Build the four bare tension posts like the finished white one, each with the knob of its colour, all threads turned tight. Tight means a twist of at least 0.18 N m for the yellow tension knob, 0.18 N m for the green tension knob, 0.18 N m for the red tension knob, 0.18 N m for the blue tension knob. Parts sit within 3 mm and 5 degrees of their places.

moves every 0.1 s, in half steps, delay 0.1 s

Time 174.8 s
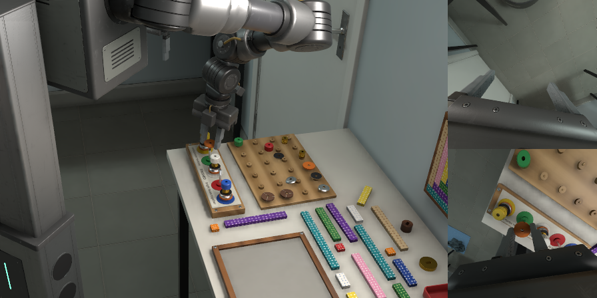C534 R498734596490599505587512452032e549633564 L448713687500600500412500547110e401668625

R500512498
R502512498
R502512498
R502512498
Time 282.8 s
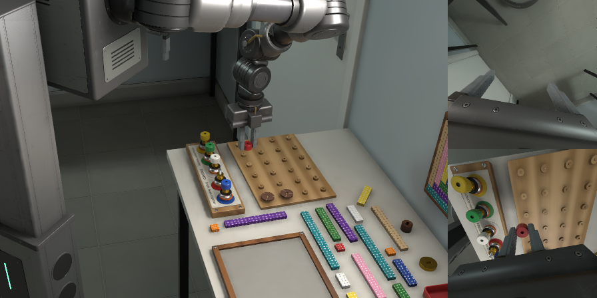C534 R520732590501600500585499553025e555622561 L448713687500600500412500547110e401669625

R457492442500398502500e507506484
R457498440500396502500e505520480
R457502440500396500500e503522486
R457504440500398500500e498522492
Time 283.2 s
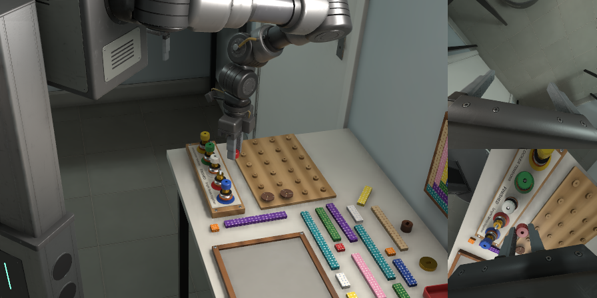C534 R513731580500600500537500593025e556623558 L448713687500600500412500547110e401668625

R463504446500418500500e499526486
R470504458498454500500e499530484
R481504473e498522490
hold
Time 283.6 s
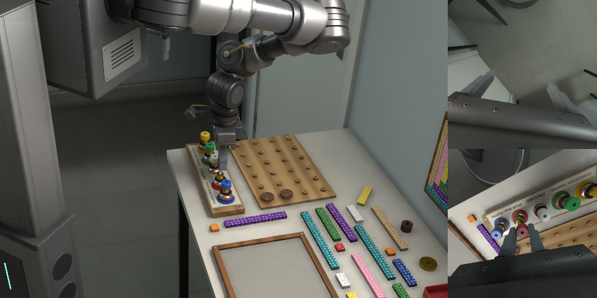C534 R506732570500600500491500600025e556629555 L448713687500600500412500547110e401668625

R498500498500500500500
hold
hold
R500502500
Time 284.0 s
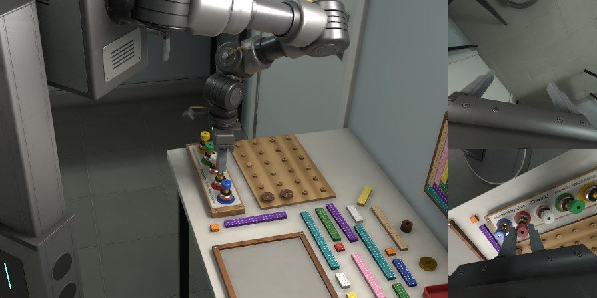C534 R505732569500600500490500600025e556630555 L448713687500600500412500547110e401668625

R500506500
R500510502
R500512502
R500512500
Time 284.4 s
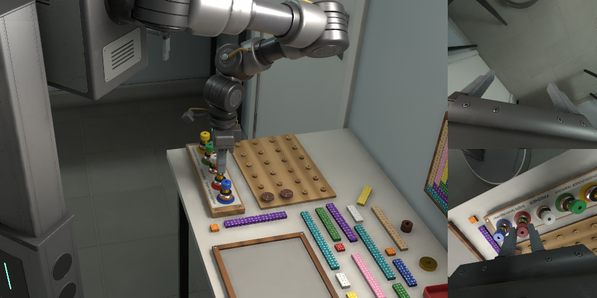C534 R505734569500600500490500600025e556631555 L448713687500600500412500547110e401668625

R498512498
R500510498
R500506500
hold
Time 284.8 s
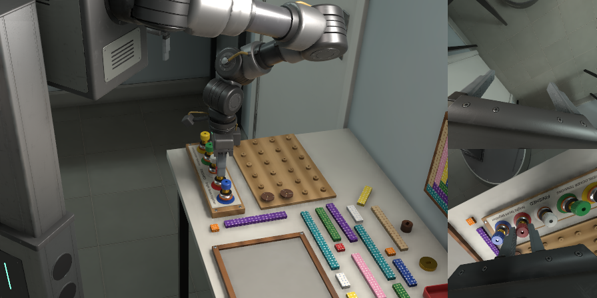C534 R505736569500600500490500600025e555632555 L448713687500600500412500547110e401668625

hold
R500502500500546500500
R500502500500594500500
R500502500500618500500
R500502500500620500500e503514484
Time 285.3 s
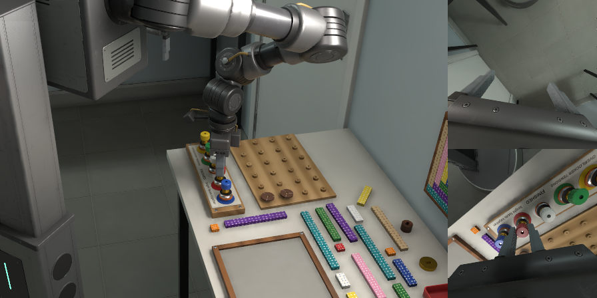C534 R505736569500600500520500598025e555634553 L448713687500600500412500547110e401668625

R500502500500620500500
R500502500500622500500
R500502500500622500500
R500502500500620500500e499512488
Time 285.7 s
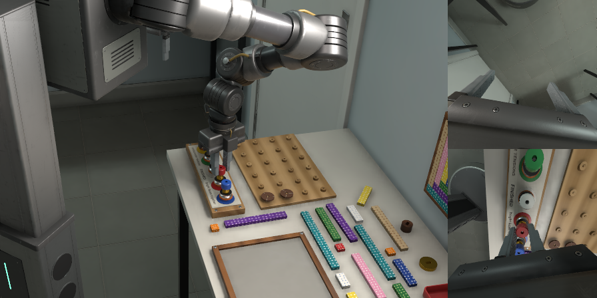C534 R505736569500600500586500551025e556636550 L448713687500600500412500547110e401669625

R500502500500620500500
R500502500500622500500
R500502500500620498500
R500502500500622500500e498510490
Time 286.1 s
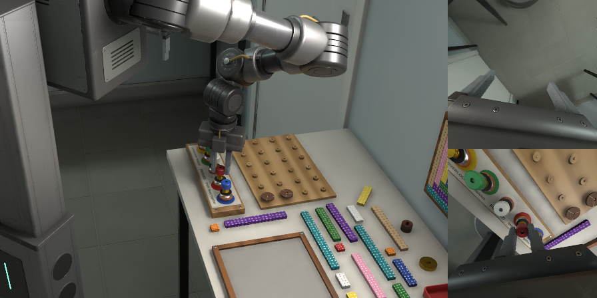C534 R505736569500600500595500470025e556639547 L448713687500600500412500547110e401669625

R500502500500624500500
R500502500500620500500
R500502500500620500500
R500502500500622500500
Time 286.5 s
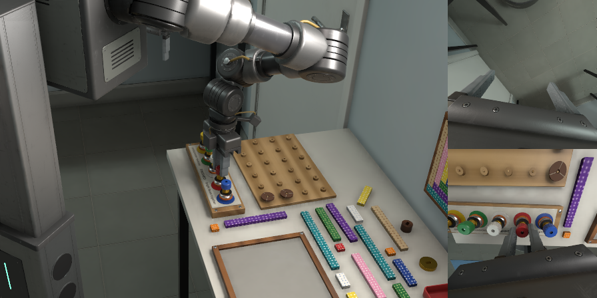C534 R505736569500600500542500409025e556641544 L448713687500600500412500547110e401668625

R500502500500622500500
R500502500500622500500e496510494
R500502500498620500500
R500502500498622500500
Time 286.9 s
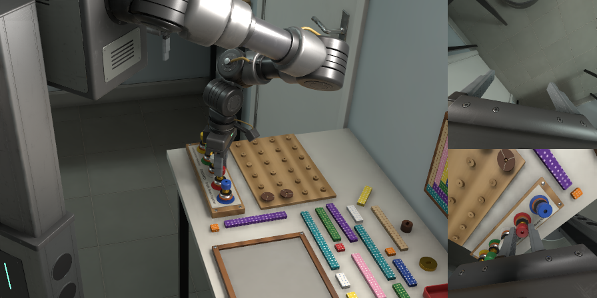C534 R505736569500600500461500408025e555644542 L448713687500600500412500547110e401669625

R500502500500622500500
R500502500500622500500
R500502500500622500500e496510492
R500502500500614500500
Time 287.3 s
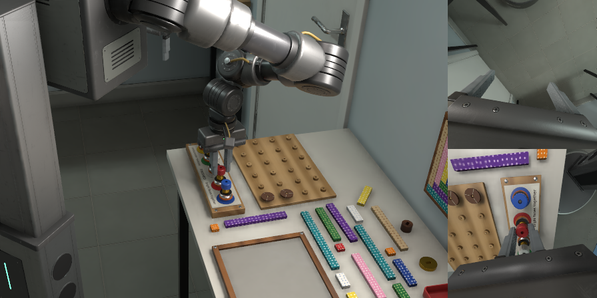C534 R505736569500600500405500468025e555646540 L448713687500600500412500547110e401669625

R500502500500576500500
R500502500500534500500
hold
hold
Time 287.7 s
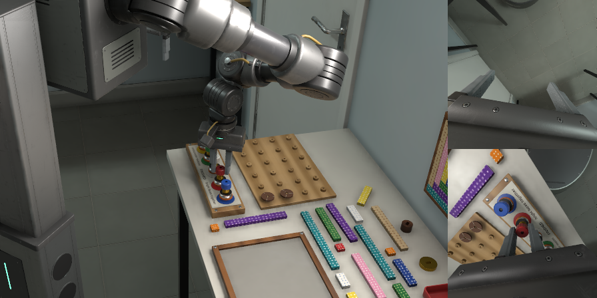C534 R505736569500600500402500522025e554648539 L448713687500600500412500547110e401669625

R500502500500500500510
R500502500500500500508
hold
hold
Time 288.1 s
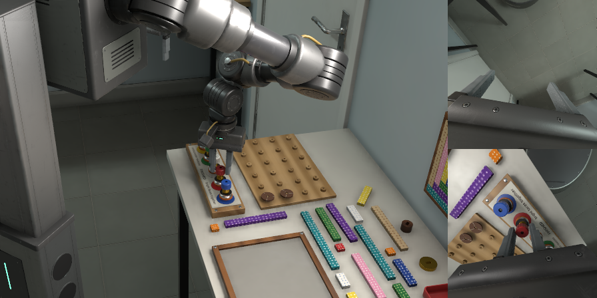C534 R505736569500600500402500522035e554648539 L448713687500600500412500547110e401669625

R500500500500492500500
R500500500500452500500
R500500500500410500500
R500500500500386500500e503486512
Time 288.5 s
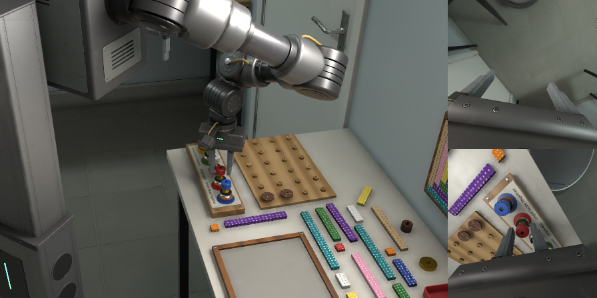C534 R505736569500600500401500510033e554648539 L448713687500600500412500547110e401669625

R500500500500380500500
R500500500500380500500
R498500498500380500500
R500498500500378500500e503486512
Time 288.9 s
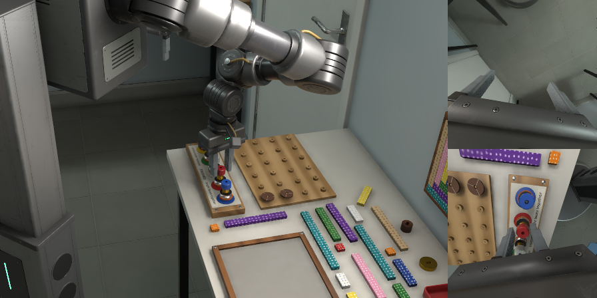C534 R505737569500600500424500435033e555645541 L448713687500600500412500547110e401668625

R500500500500380500500
R500500502500380500500
R500500500500380500500
R500498500500380500500e503486514
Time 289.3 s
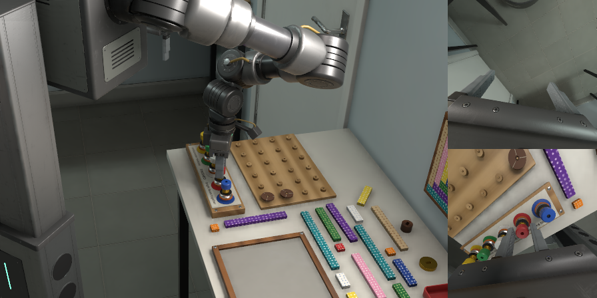C534 R505737569500600500497500400033e555643543 L448713687500600500412500547110e401668625

R498500498500380500500
R500500500500378500500
R500500500500380500500
R500500500500380500500e501484514
